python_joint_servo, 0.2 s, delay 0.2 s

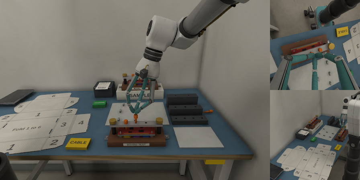R joints 65 98 -98 115 -82 57 138, 275 -375 131, -3 30 -95, 64 74 21, 0, tips 0 -6 200, 4 2 200, -5 2 200. Torso joints 529. Base. Camera -218 -435 435, 91 11 -41, 10 -99 -4
arm.servo_j([1.142, 1.711, -1.716, 2.000, -1.423, 0.988, 2.417])
arm.gripper.move(0.000)
arm.move_thumb(0.000, -0.006, 0.200)
arm.move_index(0.004, 0.002, 0.200)
arm.move_middle(-0.005, 0.002, 0.200)
torso.move(0.529)
base.move(0.000, 0.000, 0.000)

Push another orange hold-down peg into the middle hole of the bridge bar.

arm.servo_j([1.146, 1.623, -1.632, 2.175, -1.826, 1.156, 2.799])
arm.move_thumb(0.000, -0.001, 0.198)
arm.move_index(-0.004, -0.002, 0.197)
arm.move_middle(0.003, -0.002, 0.198)
